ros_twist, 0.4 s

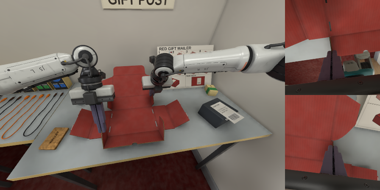R 571 -130 80, 50 -1 -87, -1 -100 1, 2. L 375 113 93, -36 0 -93, -1 -100 0, 2. Base. Head -9 40. Camera 153 -13 432, 76 -11 -64, -15 -99 0

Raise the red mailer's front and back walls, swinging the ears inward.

right_twist: {linear: {x: -0.044, y: 0.001, z: 0.010}, angular: {x: 0.00, y: -0.54, z: 0.00}}
right_gripper: {position: 0.001}
left_twist: {linear: {x: 0.110, y: 0.000, z: -0.027}, angular: {x: 0.01, y: -0.08, z: -0.02}}
left_gripper: {position: 0.000}
cmd_vel: {linear: {x: 0.000, y: 0.000}, angular: {z: 0.000}}
head: {pan: 0.00, tilt: 0.00}
